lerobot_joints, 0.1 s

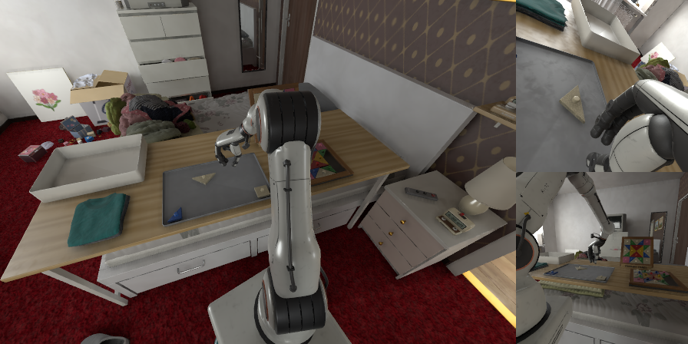R joints 23 28 96 34 57 -113, 669 -112 88, 3 2 -100, 74 67 4, 22, tips 22 45 177, 34 88 178, 9 88 178, -14 57 94, -30 55 85. Torso joints 460. Base. Camera 11 115 728, 60 -35 -72, -50 -86 0
{"j1.pos": 23.4, "j2.pos": 28.0, "j3.pos": 96.4, "j4.pos": 34.4, "j5.pos": 57.1, "j6.pos": -112.5, "grip.pos": 16, "thumb_x.pos": 21.5, "thumb_y.pos": 44.9, "thumb_z.pos": 176.6, "index_x.pos": 33.6, "index_y.pos": 88.0, "index_z.pos": 178.1, "middle_x.pos": 8.9, "middle_y.pos": 88.2, "middle_z.pos": 177.9, "ring_x.pos": -14.0, "ring_y.pos": 56.8, "ring_z.pos": 94.1, "little_x.pos": -30.0, "little_y.pos": 55.0, "little_z.pos": 84.8, "t1.pos": 460.0, "forward.pos": 0.0, "left.pos": 0.0, "turn_left.pos": 0.0}

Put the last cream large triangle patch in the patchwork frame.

{"j1.pos": 18.6, "j2.pos": 29.2, "j3.pos": 95.3, "j4.pos": 34.9, "j5.pos": 57.5, "j6.pos": -113.2, "grip.pos": 16, "thumb_x.pos": 21.8, "thumb_y.pos": 44.7, "thumb_z.pos": 176.6, "index_x.pos": 33.6, "index_y.pos": 88.1, "index_z.pos": 178.1, "middle_x.pos": 8.9, "middle_y.pos": 88.3, "middle_z.pos": 177.8, "ring_x.pos": -14.1, "ring_y.pos": 56.7, "ring_z.pos": 94.1, "little_x.pos": -29.5, "little_y.pos": 55.1, "little_z.pos": 84.8, "t1.pos": 460.0, "forward.pos": -0.1, "left.pos": 0.0, "turn_left.pos": 0.0}
